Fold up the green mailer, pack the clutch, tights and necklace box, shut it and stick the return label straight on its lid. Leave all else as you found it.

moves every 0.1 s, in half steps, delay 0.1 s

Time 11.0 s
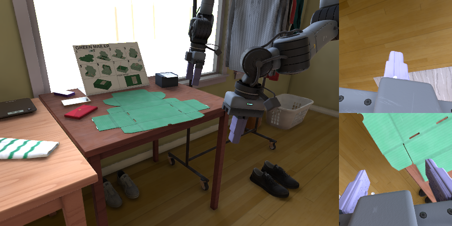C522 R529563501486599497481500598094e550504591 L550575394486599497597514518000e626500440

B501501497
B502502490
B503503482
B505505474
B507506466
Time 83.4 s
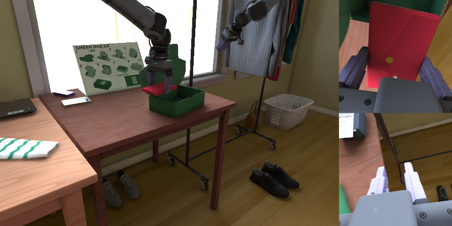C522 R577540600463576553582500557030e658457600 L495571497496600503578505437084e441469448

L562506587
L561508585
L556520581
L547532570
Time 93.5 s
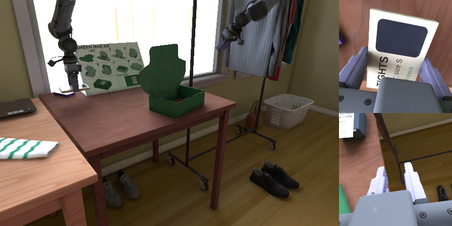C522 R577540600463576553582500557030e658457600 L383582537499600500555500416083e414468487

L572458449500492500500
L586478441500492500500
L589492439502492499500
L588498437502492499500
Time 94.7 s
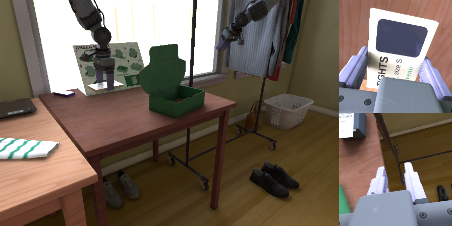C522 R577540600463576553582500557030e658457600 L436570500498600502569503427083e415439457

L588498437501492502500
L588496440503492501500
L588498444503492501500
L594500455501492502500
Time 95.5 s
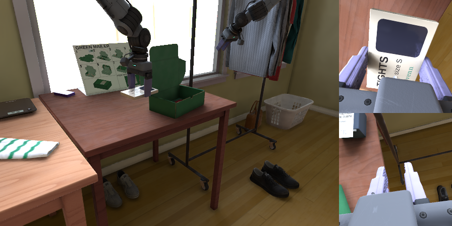C522 R577540600463577553582500557030e658457600 L477570480496600503577505436083e426449448

L575506577e559584502
L568506585
L561506589
L562506587
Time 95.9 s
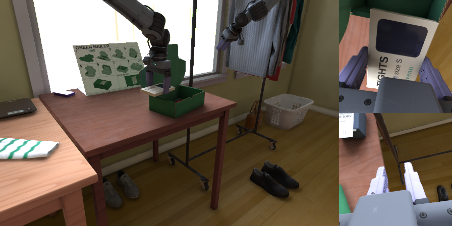C522 R577540600463576553582500557030e658457600 L494571495496600503578506437083e440467448

L563506588
L563508588
L561512585
L547526570
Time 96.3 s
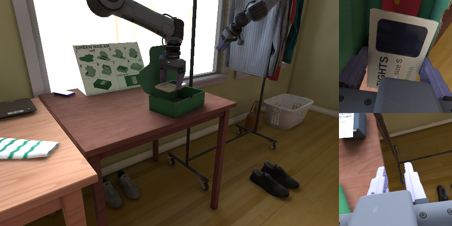C522 R577540600463576553582500557030e658457600 L508572514496600503578505437083e455486457

L534542550
L517552529
L507556512
L501556502
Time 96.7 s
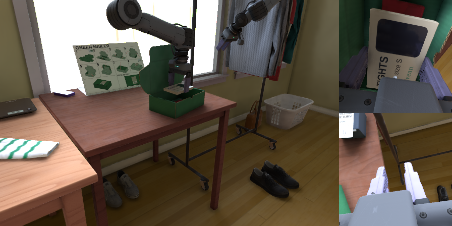C522 R577540600463576553582500557030e658457600 L516581526495600503578506437083e467495465

L499556498
L500558500
L500554500
L500530500
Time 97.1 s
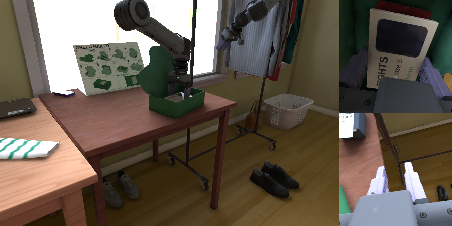C522 R577540600463576553582500557030e658457600 L516594527495600503578506437083e473495463

L499508498
hold
hold
hold
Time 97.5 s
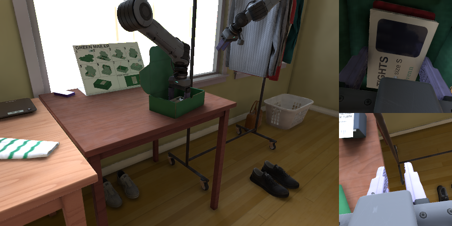C522 R577540600463576553582500557030e658457600 L516598527496600503578506437083e475496464

L500500500
hold
L499500503
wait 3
L500500500500500500511
hold
hold
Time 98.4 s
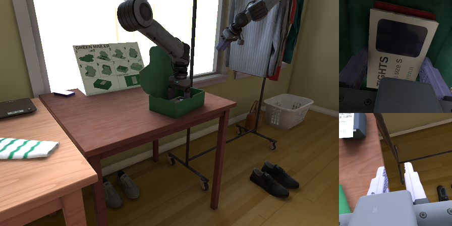C522 R577540600463576553582500557030e658457600 L516598527496600503578506437083e475496464

hold
hold
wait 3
L502462499
L502424499
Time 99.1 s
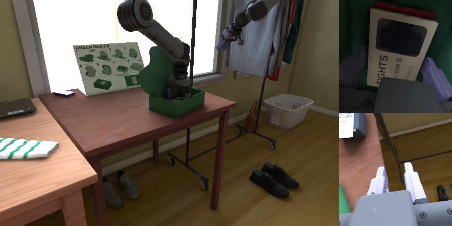C522 R577540600463576553582500557030e658457600 L516598527496600503578506437094e475496464

L498412497
L493416492500500500496
L480428470
L463444445
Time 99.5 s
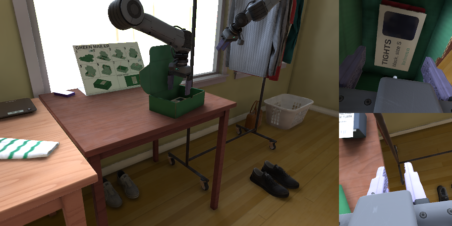C522 R577540600463576553582500557030e658456600 L516580526496600504578505437094e466494464

L448466426498500501496
L440486417
L439494415500500500496e432420443
L439494415
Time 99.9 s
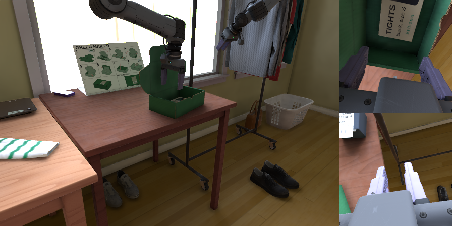C522 R577540600463576553582500557030e658456600 L505572511496600503578505437086e453483455

L437494416
L436494414
L434494418500496500500
L428492428502492499500
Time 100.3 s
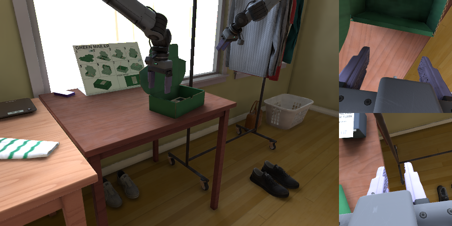C522 R577540600463576553582500557030e658457600 L492571493496600503578505437082e438464447

L416490443503484501500
L403488461503474501500
L398486488504462500500
L391484512507454500500
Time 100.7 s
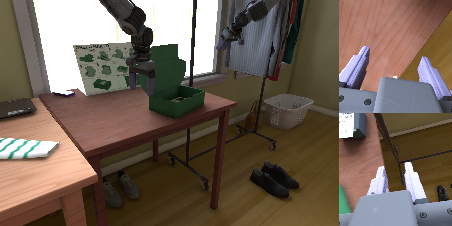C522 R577540600463576553582500557030e658457600 L473569480495600504585506447082e425447448

L392484533508450502500
L395484543507446500500
L396484549507446500500
L394484548507446500500
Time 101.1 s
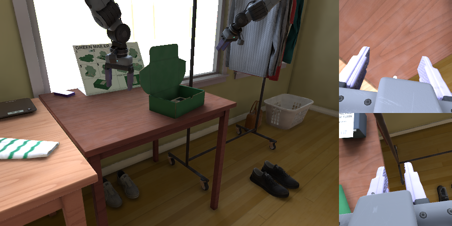C522 R577540600463576553582500557030e658457600 L450565486492599508598509482082e416433454

L396484549507444500500
L398482548508444502500
L398484548510446501500
L395484547509446499500
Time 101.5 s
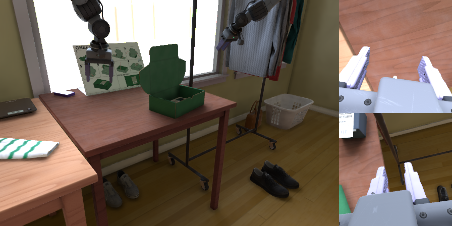C522 R577540600463576553582500557030e658457600 L427561496488599510597510524082e413425458

L394482548507446500500
L396482549508446502500
L398484548508446502500
L397484546507446500500
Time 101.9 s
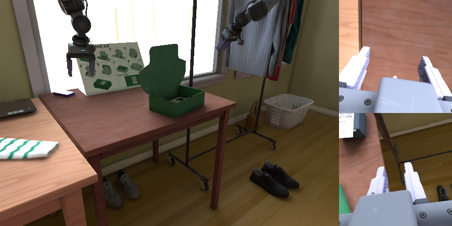C522 R577540600463576553582500557030e658457600 L404557507483598510579507561082e412424459

L397484546507446500500
L397484546508446502500
L398484548508446502500
L405484544507450500500
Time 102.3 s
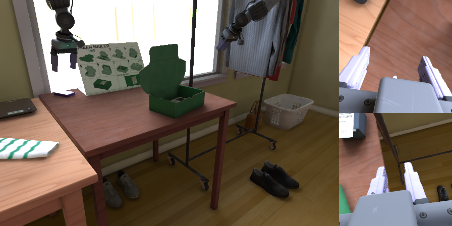C522 R577540600463576553582500557030e658457600 L381554517479597508547503588082e412432461

L442490527504470500500
hold
hold
hold
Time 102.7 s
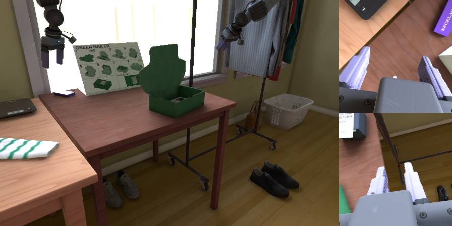C522 R577540600463576553582500557030e658457600 L368552523477597506525499597082e412441464

L500500500
hold
B503501495
L500500500500498500500 B513502481
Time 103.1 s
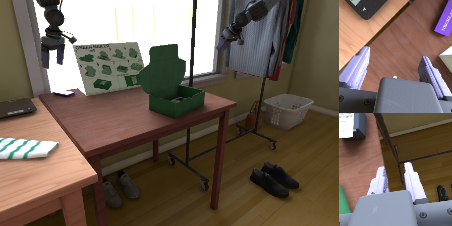C522 R577540600463576553582500557030e658457600 L368552523477597506526500597082e412441464

B526503464
B534504452
B535504450
B529504458
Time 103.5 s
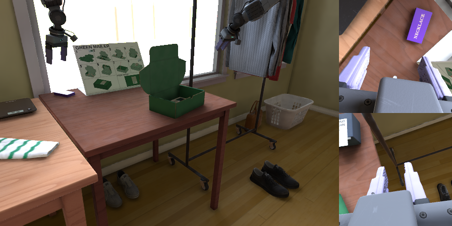C522 R577540605470576557588500547030e658457596 L360552552478597509536500593082e399441484

B517503476
hold
hold
hold
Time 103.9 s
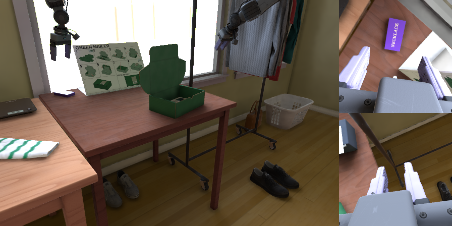C522 R577540607473576559591500542030e657457592 L357552568478597510541500591082e390441502

hold
hold
hold
L500540500
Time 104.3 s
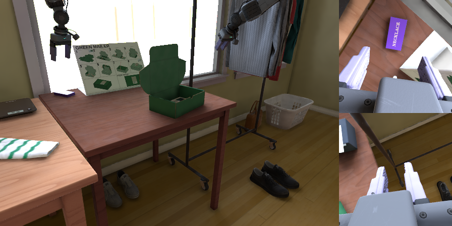C522 R577540606473576559591500542030e657457592 L358552567478597510541500591082e390441501

L498578501
L503596501
L498592501
L498592501
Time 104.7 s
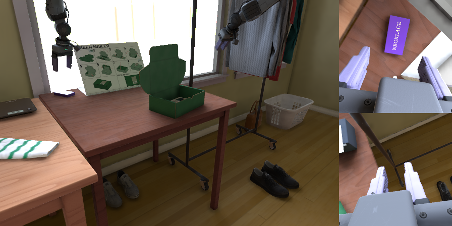C522 R577540606473576559591500542030e657457592 L357568567479597510541500591082e393452504

L501584502
L500552500
hold
L496498500
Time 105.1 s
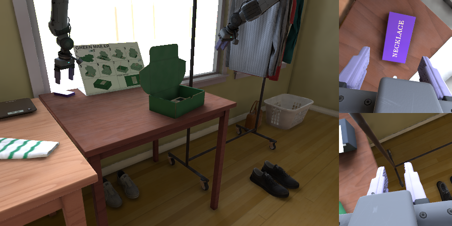C522 R577540606473576559591500542030e657457592 L357582567478597510541500591082e398465509

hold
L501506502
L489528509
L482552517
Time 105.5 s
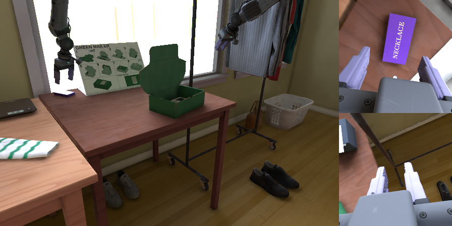C522 R577540606473576559591500542030e657457592 L357583567478597510541500591082e398465509

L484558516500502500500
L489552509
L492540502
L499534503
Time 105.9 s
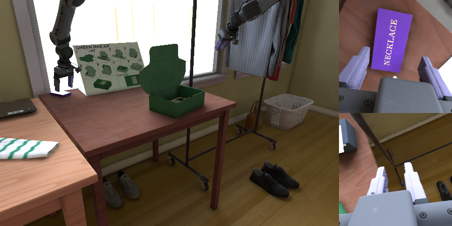C522 R577540606473576559591500542030e657457592 L354595570479597510542500591082e403475520

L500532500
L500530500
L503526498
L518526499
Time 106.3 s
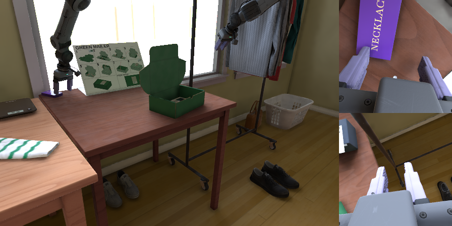C522 R576540606473576559591500542030e657457592 L351599571476597509542502591082e405478526

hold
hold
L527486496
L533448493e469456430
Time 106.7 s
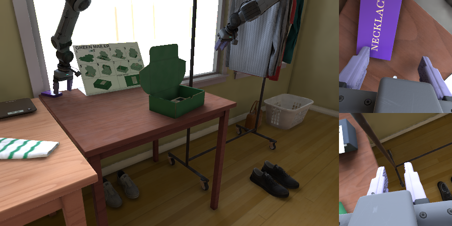C522 R577540607473576559591500542030e657457592 L352599571476597508542503591082e406479527

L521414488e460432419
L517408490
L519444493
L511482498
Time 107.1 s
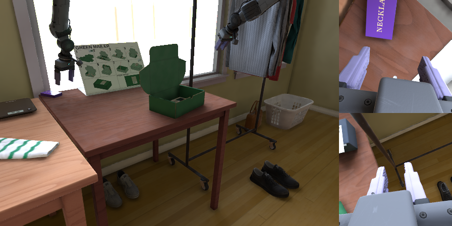C522 R577540606473576558591500542030e657457592 L357583568478597510542500591082e399467511

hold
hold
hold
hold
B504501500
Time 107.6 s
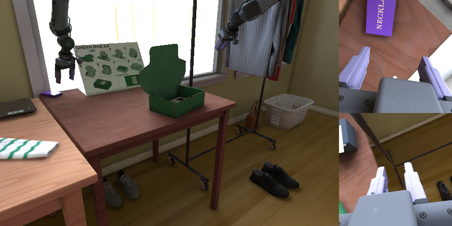C522 R577540606473576559591500542030e657457592 L358582568478597510542500591082e398465510

B516503500
B530506500
L495496507 B536507499
B531506499
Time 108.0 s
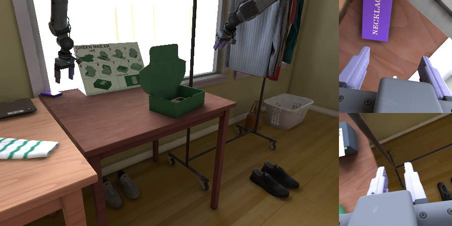C522 R574540611473577559591500542030e653457597 L355583573478597510542500591082e394465515

B517503500
hold
hold
hold
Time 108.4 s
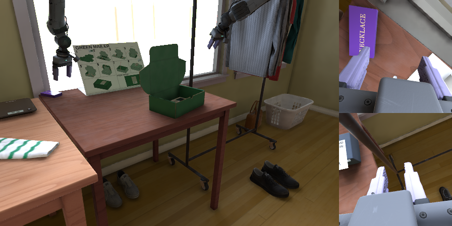C522 R568540619473576559591500542030e648457604 L349582581478597510542500591082e389465522

hold
hold
hold
L485500470500498500500
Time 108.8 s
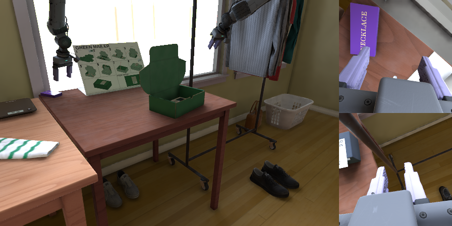C522 R568540619473576559591500542030e648457604 L349582581478597510542500591082e389465522

L467500440500494500500
L459500426500494500500
L465500437500494500500
L481500460
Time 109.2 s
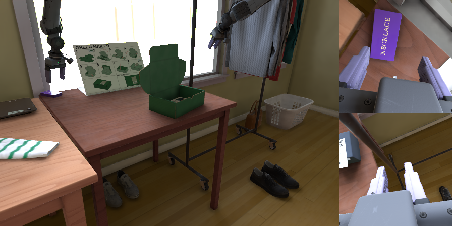C522 R568540619473576559591500542030e648457604 L343582569478597509539500592082e388462518

L495500487
L500500500
hold
L496504500
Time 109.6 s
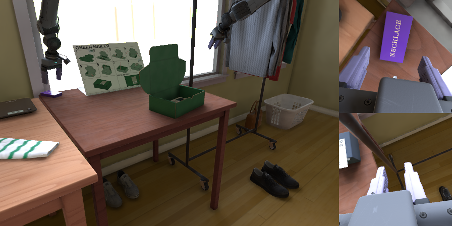C522 R568540619473576559591500542030e648457604 L341582565478597509538500593082e388461517

L487528505
L477554509
L480560509
L485550506
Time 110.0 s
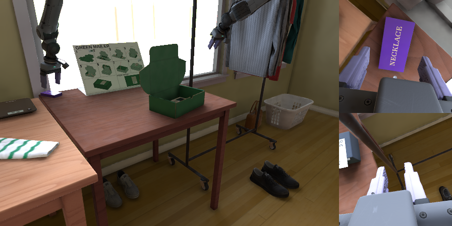C522 R568540619473576559591500542030e648457604 L338590567478597509538500593082e390467522

L492540502
L498536501
L500534500
L500530500
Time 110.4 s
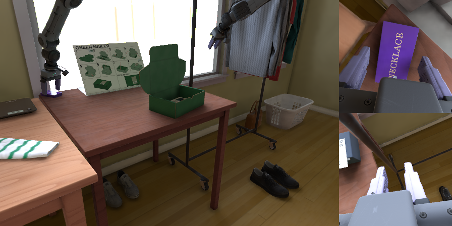C522 R568540619473576559591500542030e648457604 L336599567478597509538500593082e394476532

L500518500
hold
hold
hold
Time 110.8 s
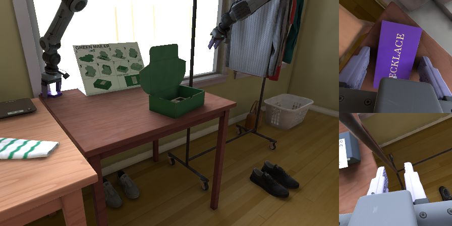C522 R568540619473576559591500542030e648457604 L336602567478597509538500593082e397479538

L500500500500500500496
L500500500
hold
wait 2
L500500500500500500496
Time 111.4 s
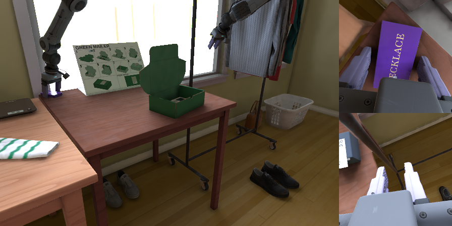C522 R568540619473576559591500542030e648457604 L336602567478597509538500593078e397479538

hold
L500500500500500500496
hold
L500500500500500500496
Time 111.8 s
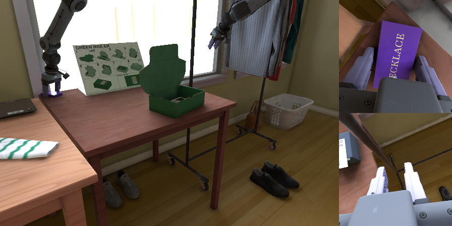C522 R568540619473576559591500542030e648457604 L336602567478597509538500593070e397479538

hold
L500500500500500500496
hold
L500500500500500500496
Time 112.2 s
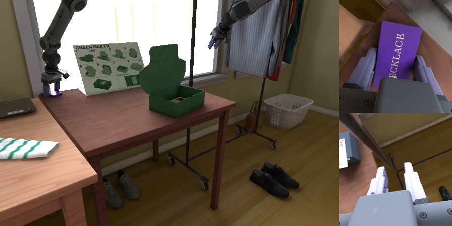C522 R568540619473576559591500542030e648457604 L336602567478597509538500593062e397479538

hold
L500500500500500500496
hold
L500500500500500500496
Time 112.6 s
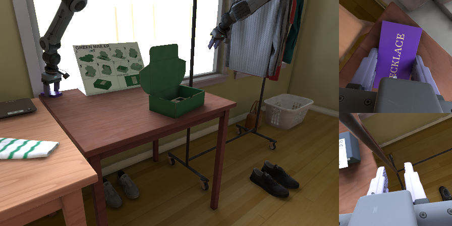C522 R568540619473576559591500542030e648457604 L336602567478597509538500593055e397479538

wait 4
L500482500
L500460500
L496440498
L500426500
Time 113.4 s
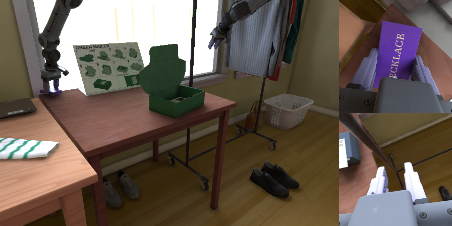C522 R568540619473577559591500542030e648457604 L336596567478597509538500593055e395476532

L500420500e467432443
L500420500
L500420500
L500426500
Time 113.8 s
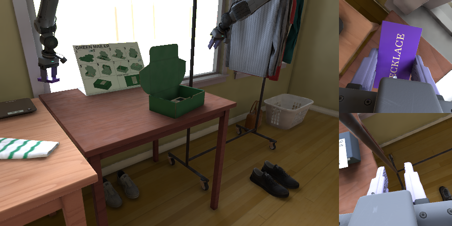C522 R568540619473576559591500542030e648457604 L336579567477597509538500593055e388462519

L500454500
hold
hold
hold
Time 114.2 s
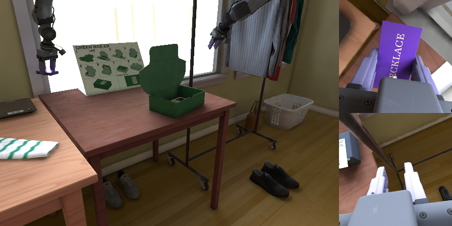C522 R568540619473576559591500542030e648457604 L337571567478597509538500593055e385454515

hold
hold
B497500502
B489498509
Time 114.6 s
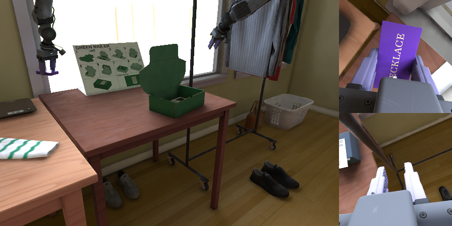C522 R568540619473576559591500542030e648457604 L336571567478597509538500593055e385454515

B478496519
B467493529
B457491538
B449489545
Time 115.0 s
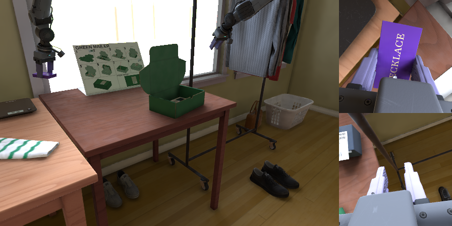C522 R571540613469576557588500548030e650457604 L343571546477597507531500595055e393454501

B443488550
B439487553
B437486555
B437486555
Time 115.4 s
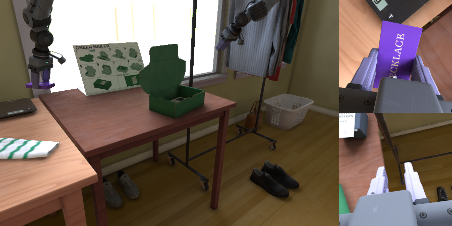C522 R578540600461577551579500561030e658457603 L363571498476597504516500599055e418454463

B439486553
B444488550
B451489544
B459491537
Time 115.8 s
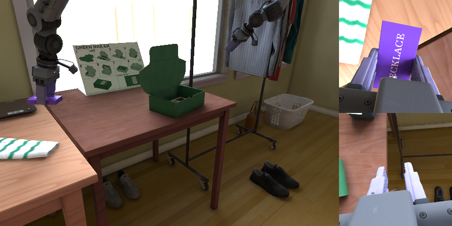C522 R588540588453577544568500573030e666457604 L392571453476597500500500600055e452454427

B468494528
B478496519
B490498509
hold
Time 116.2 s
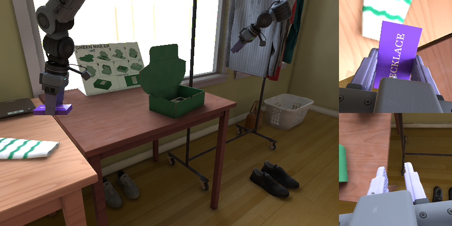C522 R593540582450577540563500578030e670457605 L408571433476597498493500600055e474454409

hold
hold
hold
hold
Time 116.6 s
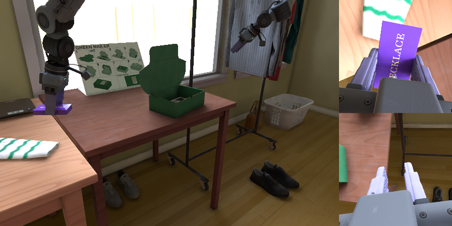C522 R592540583450576541563500578030e670457605 L408571433476597498493500600055e474454409

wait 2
L502504508
L509510523500502500500
L517520541
L526526557500504500500e512536512
